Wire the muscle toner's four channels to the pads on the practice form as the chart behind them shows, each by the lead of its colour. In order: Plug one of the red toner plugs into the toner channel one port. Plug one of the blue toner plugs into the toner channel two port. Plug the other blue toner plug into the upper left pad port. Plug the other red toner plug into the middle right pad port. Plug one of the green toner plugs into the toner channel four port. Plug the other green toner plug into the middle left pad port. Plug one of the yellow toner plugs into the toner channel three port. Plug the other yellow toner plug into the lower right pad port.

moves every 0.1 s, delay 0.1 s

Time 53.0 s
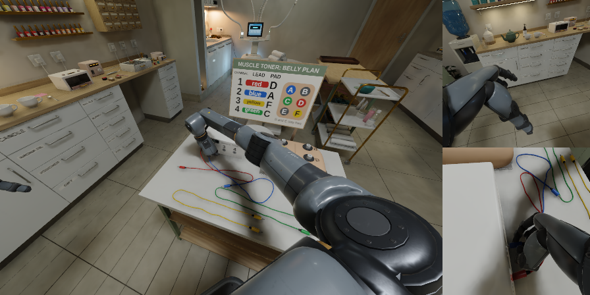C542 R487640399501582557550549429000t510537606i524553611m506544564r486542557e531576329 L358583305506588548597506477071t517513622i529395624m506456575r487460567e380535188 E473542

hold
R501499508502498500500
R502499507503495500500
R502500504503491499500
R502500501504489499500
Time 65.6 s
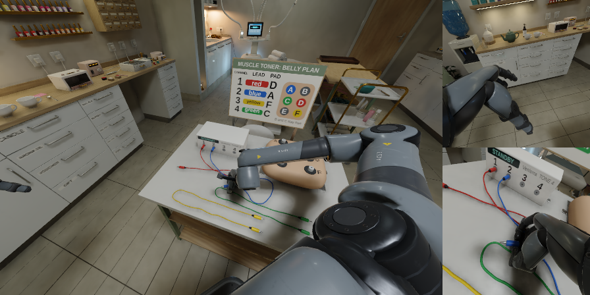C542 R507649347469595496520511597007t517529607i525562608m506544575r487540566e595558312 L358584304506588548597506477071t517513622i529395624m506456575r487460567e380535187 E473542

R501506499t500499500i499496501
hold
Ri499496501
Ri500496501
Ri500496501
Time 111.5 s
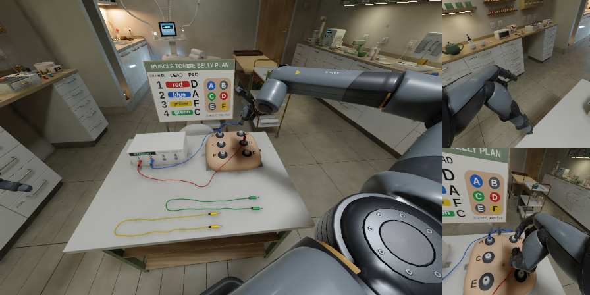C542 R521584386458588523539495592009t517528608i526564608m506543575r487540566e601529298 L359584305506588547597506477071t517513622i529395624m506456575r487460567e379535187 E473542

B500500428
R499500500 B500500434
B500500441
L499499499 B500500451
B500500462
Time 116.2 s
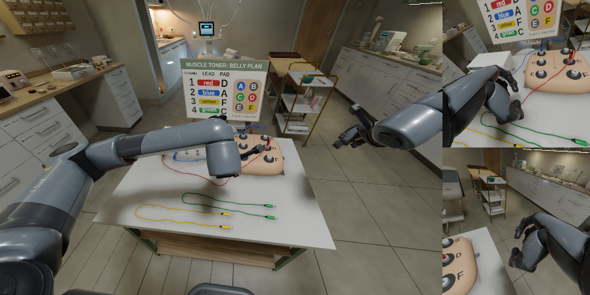C542 R603584349478588542583495556009t517528608i526564608m506543575r487540566e623529232 L512606333533594512541497409009t517472608i525437609m506456575r487460567e415567307 E506542

L550513480498506501500e547491516
L549514481498506501500e548492512
L546521483497506500500e543501506
L539530485497507500500e535512500
L525541490497507501500e521520496
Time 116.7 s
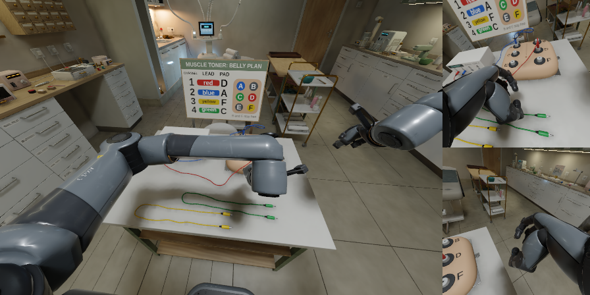C542 R603584349478588542583495556009t517528608i526564608m506543575r487540566e623529232 L537615323532595503531493405009t517471608i526436609m506456575r487460567e440566314 E506542

L512549495497507501500
L503548499497505500500
L500542500498503500500
L499530501499502499500
L499519500
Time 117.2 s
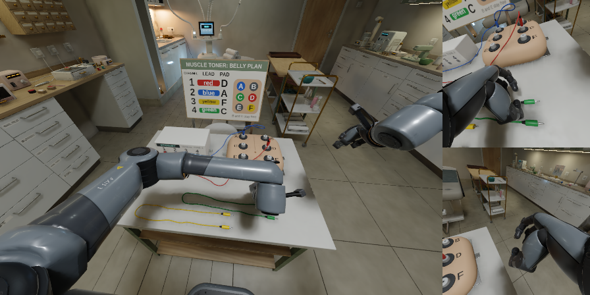C542 R603584349478588542583495556009t517528608i526564608m506543575r487540566e623529232 L543639321530595496522489403009t517471608i526436609m506456575r487460567e447576312 E506542

L499510500
hold
hold
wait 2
L502504500
L505508500
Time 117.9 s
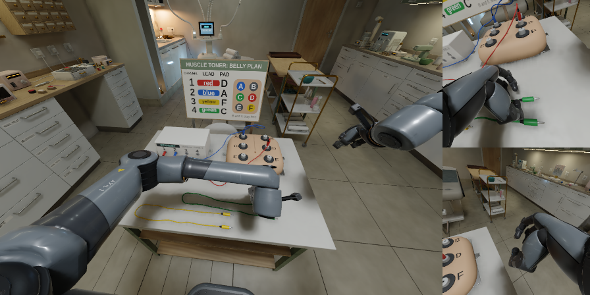C542 R603584349478588542583495556009t517528608i526564608m506543575r487540566e623529232 L542643321531595496522489403009t517471608i526436609m506456575r487460567e446578311 E506542

L508513500
L508516501
L506515500
L503511500
L501508500
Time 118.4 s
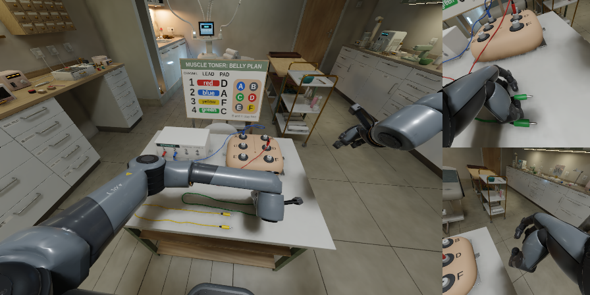C542 R603584349478588542583495556009t517528608i526564608m506543575r487540566e623529232 L546650321531595496522488403009t517471608i526436609m506456575r487460567e450581310 E506542

L499507500e500506498
L499506499e500506498
Lt500498500i500501501
Lt500496500i500503501
hold
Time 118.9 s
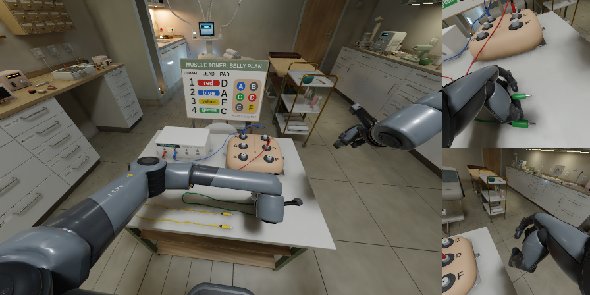C542 R603584349478588542583495556009t517528608i526564608m506543575r487540566e623529232 L546650322531595497522489403008t517471607i526437607m506456575r487460567e451582309 E506542

Li500503501
Li500503502
Li500503502
Lt500498501i500503502
Lt500497500i500504501
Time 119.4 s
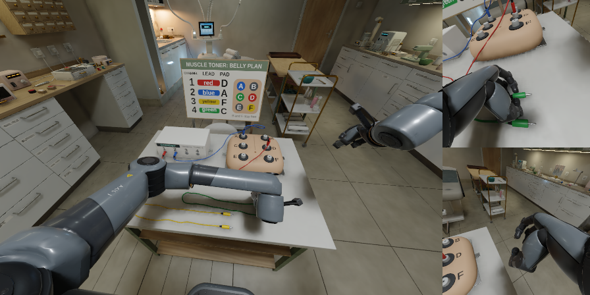C542 R603584349478588542583495556009t517528608i526564608m506543575r487540566e623529232 L546650322531595497522489403002t518468607i525441608m506456575r487460567e451582309 E506542

Lt500501500i500499501
Lt500499499i500501499m500500499r500500499
Lt500496498i500503498m500500497r500500497
Lt501494498i500505498
Lt500494498m500500497r500500497
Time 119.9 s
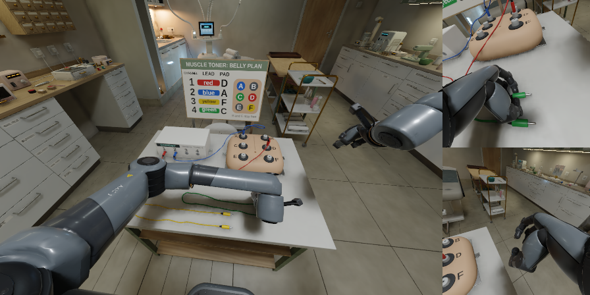C542 R603584349478588542583495556009t517528608i526564608m506543575r487540566e623529232 L546651321531595496522489403001t518467606i525443607m506456573r487460565e451582309 E506542

Lm500500497r500500497
L499505500500500501500m500500497r500500497
Lt501494499m500500497r500500497
hold
L499503500t501493498i500506498m500500497r500500497
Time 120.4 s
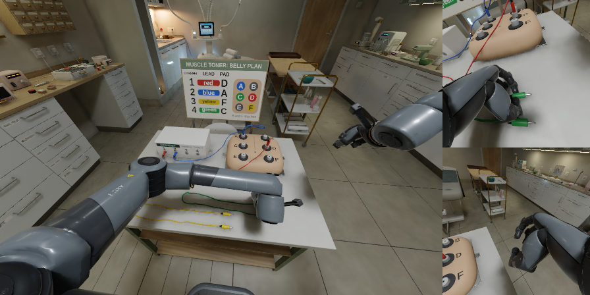C542 R603583349478588542583495556009t517528608i526564608m506543575r487540566e623529232 L546651321531595497522489403000t518466606i525443606m506456569r487460561e451582309 E506542

L499499500t501492498i499507498m500500497
L499492500t501492497m500500497r500499498
L499482500499498499500t501491496i499509496m500500497r500499498
L500474500499496498500t501494498i499506498m500499498
L500470500500493498500t501496499i500504499r500499499
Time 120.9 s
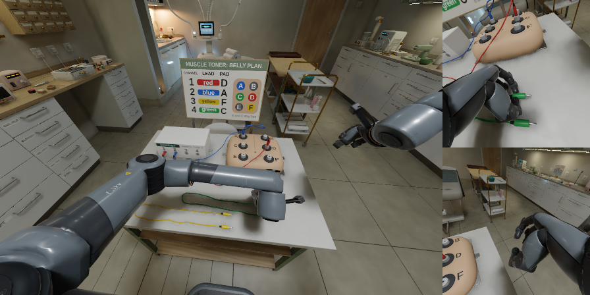C542 R603584349478588542583495556009t517528608i526564608m506543575r487540566e623529232 L546645321532595496524488404000t517465607i525444608m506456564r487459557e450580310 E506542

L500465499499491498500
L499459500499488497500r500499499e502491503
L498455500499485496500t502494498i500505497e503484505
L493458503499483495500t502493497i499506496e501476507
L487463507498483495500t502492496i499507495e495474507
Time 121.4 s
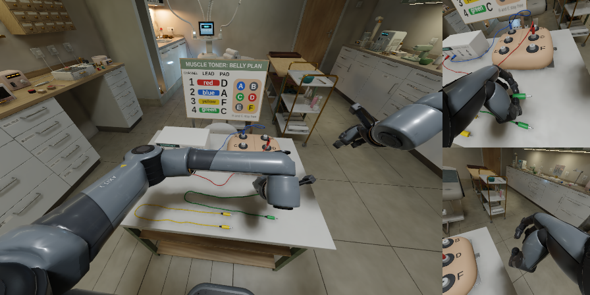C542 R603584349478588542583495556009t517528608i526564608m506543575r487540566e623529232 L546625321538593502543485411000t517465607i525444609m506455564r486458556e451574312 E506542

L478473513498483495500t502491496i499508495e485477506
L470481518498483495500t502490496i499509495
L462490522499483495500t503490496
L457496525499483495500t503491497
L455500526498484496500t503493497i500508496
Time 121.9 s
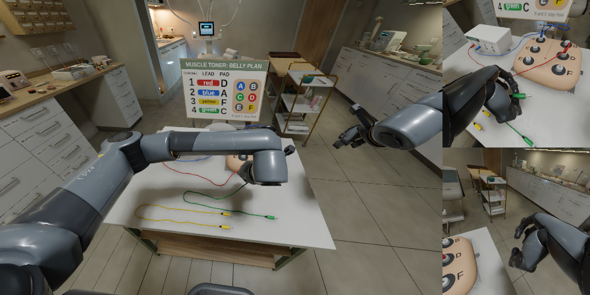C542 R603584349477588542583495556009t517528608i526564608m506543575r487540566e623529232 L531614331544589513567477429000t516465607i525444608m506455564r486458556e441565314 E506542

L455501527498484496500t502496499i500505498
L455500527499484495500t502496498
L455500527499484495500
L455500527498484496500e467504487
L455500527498484496500e469503486
